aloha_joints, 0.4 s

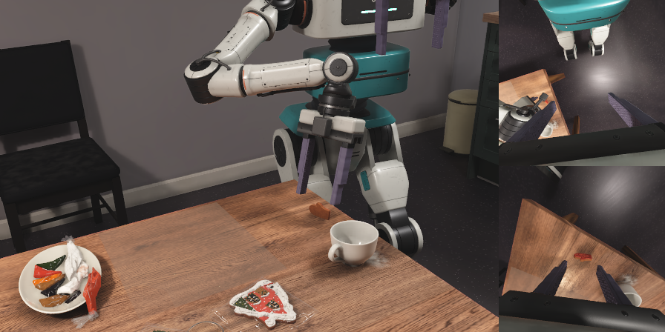R joints 52 51 -59 113 -128 105 -70, 451 -305 807, 16 -26 -95, 85 52 0, 72. L joints 119 3 -87 85 -61 97 -96, 369 -56 1074, 0 0 -100, 0 100 0, 128. Torso joints 311. Camera 1328 -725 1298, -87 27 -40, 31 95 -4
[2.083, 0.054, -1.522, 1.478, -1.065, 1.685, -1.675, 1.00, 0.907, 0.883, -1.023, 1.976, -2.233, 1.838, -1.230, 0.56, 0.311]

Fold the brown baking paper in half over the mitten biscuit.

[2.084, 0.053, -1.521, 1.477, -1.065, 1.685, -1.674, 1.00, 0.936, 0.850, -1.195, 2.001, -2.348, 1.816, -1.110, 0.56, 0.311]
